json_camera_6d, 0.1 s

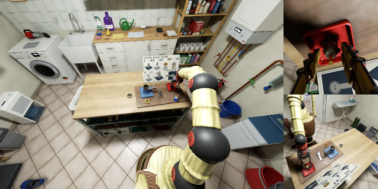R 357 -103 1068, 7 28 96, -98 -16 11, 46. Camera 1736, 0 -58 -81
{"arm": {"position": [0.357, -0.103, 1.068], "rotation": [-0.180, 0.948, -0.262, -0.981, -0.155, 0.113], "gripper": 0.046}}

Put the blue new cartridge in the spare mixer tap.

{"arm": {"position": [0.357, -0.108, 1.061], "rotation": [-0.180, 0.948, -0.264, -0.981, -0.155, 0.113], "gripper": 0.046}}
